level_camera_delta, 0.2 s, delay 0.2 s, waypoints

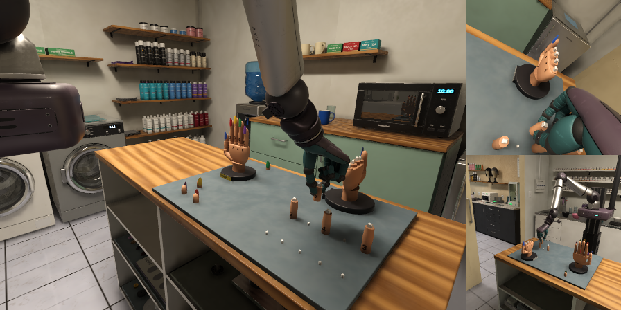R 196 233 513, 0 100 0, 92 0 40, 2, tips 14 35 124, 16 60 125, 6 44 71, -10 40 62, -21 40 56. Base. Camera 333, 0 29 96, 100 0 0

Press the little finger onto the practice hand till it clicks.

R547447535500571500499t502518493i503482493m500500496r500500497l500500497 B500500500
